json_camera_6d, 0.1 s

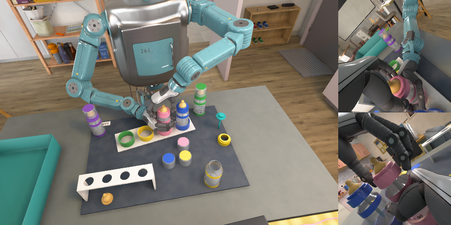R 21 39 883, 99 3 12, 7 72 -69, 4, tips 16 29 121, 23 56 123, 5 41 115. L -25 -2 840, 6 69 72, 98 -19 10, 60, tips 15 -9 124, 21 -84 126, 4 -84 125. Base. Camera 734, -5 -69 -72
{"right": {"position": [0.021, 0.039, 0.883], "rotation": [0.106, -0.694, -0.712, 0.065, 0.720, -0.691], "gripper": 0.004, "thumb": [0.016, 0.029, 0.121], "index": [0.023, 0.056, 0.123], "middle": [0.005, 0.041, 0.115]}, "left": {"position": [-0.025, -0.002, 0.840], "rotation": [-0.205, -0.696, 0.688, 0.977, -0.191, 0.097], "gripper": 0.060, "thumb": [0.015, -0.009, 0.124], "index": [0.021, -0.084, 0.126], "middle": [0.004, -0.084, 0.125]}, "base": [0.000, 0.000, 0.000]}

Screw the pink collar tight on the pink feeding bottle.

{"right": {"position": [0.021, 0.039, 0.883], "rotation": [0.108, -0.694, -0.712, 0.066, 0.720, -0.691], "gripper": 0.000, "thumb": [0.020, 0.059, 0.110], "index": [0.020, 0.040, 0.117], "middle": [0.005, 0.035, 0.111]}, "left": {"position": [-0.025, -0.002, 0.840], "rotation": [-0.527, -0.597, 0.605, 0.848, -0.409, 0.336], "gripper": 0.061, "thumb": [0.015, -0.009, 0.125], "index": [0.021, -0.084, 0.126], "middle": [0.004, -0.084, 0.125]}, "base": [0.000, 0.000, 0.000]}
